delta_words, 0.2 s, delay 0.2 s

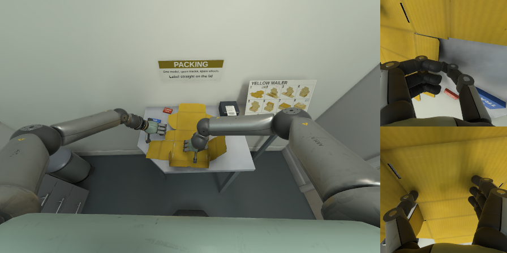R 32 739 400, -5 94 34, -100 -6 4, 102, tips 0 -61 145, 23 59 147, 0 59 147, -23 59 147. L -178 735 512, 51 81 27, -86 47 21, 0, tips 0 -1 145, 23 -11 109, 0 -11 108, -23 -11 108. Base. Head 1 53. Camera 1564, 0 80 60, 100 0 0

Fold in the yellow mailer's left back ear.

R right 2 down 13 near 1 tipaway 0 close 3t500504501i500499500m500500500r500500500 L right 26 up 2 near 9 cw 1 tipright 3t500500500i500500501m500500500r500500500 B500500500
